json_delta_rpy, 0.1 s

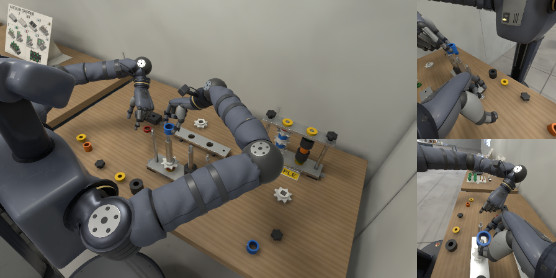R 441 11 244, -47 11 -87, 23 97 0, 21, tips 14 21 124, 16 67 125, 7 45 63, -10 43 56, -22 42 51. L 425 209 164, -46 14 -88, 30 95 0, 41, tips 15 -8 124, 15 -85 125, 6 -44 74, -10 -40 66, -21 -39 59. Camera -29 -520 849, 58 44 -69, 64 -77 4

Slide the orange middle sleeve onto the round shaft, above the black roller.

{"right": {"position": {"x": -0.7, "y": 1.0, "z": 0.0}, "grip": 0.06}, "left": {"position": {"x": -12.8, "y": 16.7, "z": -10.9}, "rotation": {"roll": 0.4, "pitch": 0.3, "yaw": -0.8}}}
